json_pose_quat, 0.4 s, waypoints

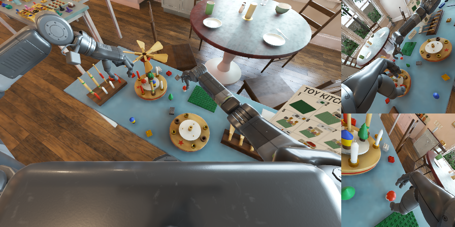R 616 -99 67, 0 0 -100, 97 22 0, 51, tips 15 14 124, 24 80 125, 6 80 125, -10 40 66, -21 39 60. L 431 201 332, 0 -1 -100, -43 90 0, 38, tips 15 -20 124, 24 -74 126, 6 -73 125, -10 -40 66, -21 -39 59. Base. Head 0 62. Camera 58 2 704, 46 0 -89, 0 -100 0
{"right": {"position": [0.616, -0.099, 0.067], "rotation": [0.002, 0.624, 0.782, -0.002], "gripper": 0.051, "thumb": [0.015, 0.014, 0.124], "index": [0.024, 0.080, 0.125], "middle": [0.006, 0.080, 0.125], "ring": [-0.010, 0.040, 0.066], "little": [-0.021, 0.039, 0.060]}, "left": {"position": [0.431, 0.201, 0.332], "rotation": [0.002, 0.220, -0.976, 0.002], "gripper": 0.038, "thumb": [0.015, -0.020, 0.124], "index": [0.024, -0.074, 0.126], "middle": [0.006, -0.073, 0.125], "ring": [-0.010, -0.040, 0.066], "little": [-0.021, -0.039, 0.059]}, "base": [0.000, 0.000, 0.000], "head": [0.002, 1.083]}

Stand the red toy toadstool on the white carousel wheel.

{"right": {"position": [0.615, -0.099, 0.046], "rotation": [-0.001, 0.624, 0.782, 0.001], "gripper": 0.047, "thumb": [0.015, 0.017, 0.124], "index": [0.024, 0.077, 0.125], "middle": [0.006, 0.077, 0.125], "ring": [-0.011, 0.040, 0.066]}, "left": {"index": [0.024, -0.074, 0.125]}}
